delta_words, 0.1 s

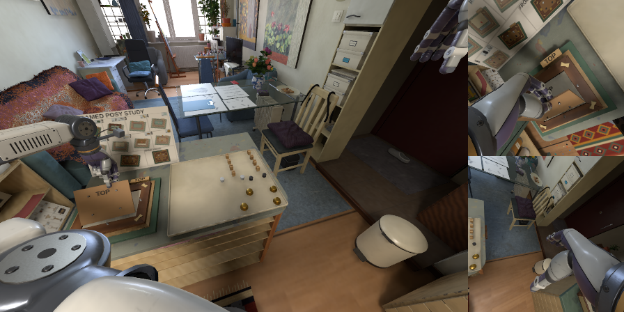R 373 56 339, 0 100 0, 42 0 91, 96, tips 15 -12 123, 21 106 124, 4 106 125, -13 107 122, -28 104 102. L -460 462 368, 15 76 -63, 27 -64 -72, 0, tips 14 -40 124, 25 -52 124, 6 -53 125, -10 -43 56, -22 -41 51. Base. Head 25 41. Camera 599, 0 66 75, 100 0 0

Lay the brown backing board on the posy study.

R right 0 L left 3 down 2 near 1 tipaway 0t504467483i496512494m499519488r500500500l500500500 B500500500
